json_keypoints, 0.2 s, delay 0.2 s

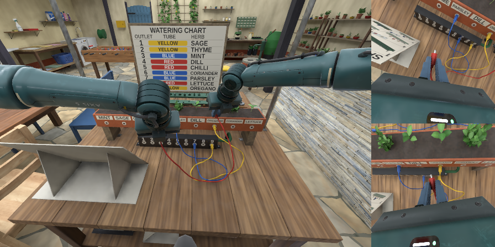R 635 -129 262, 48 8 -88, 17 -99 1, 13. L 478 81 273, 49 9 -87, 17 -99 -1, 13. Base. Head 0 35. Camera 117 0 579, 82 0 -58, 0 -100 0
{"right": {"points": [577.5, -138.3, 367.0, 631.9, -112.7, 261.9, 637.6, -145.5, 262.1]}, "left": {"points": [418.6, 69.5, 377.0, 480.5, 64.5, 272.9, 475.0, 96.6, 273.3]}, "base": [0.0, 0.0, 0.000], "head": [-0.002, 0.618]}

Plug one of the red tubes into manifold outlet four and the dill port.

{"right": {"points": [578.0, -138.2, 366.8, 633.4, -119.1, 261.6, 636.8, -139.0, 261.8]}, "left": {"points": [419.0, 69.6, 376.8, 479.8, 70.5, 272.8, 476.4, 90.5, 273.0]}, "base": [13.0, 62.2, -0.105]}
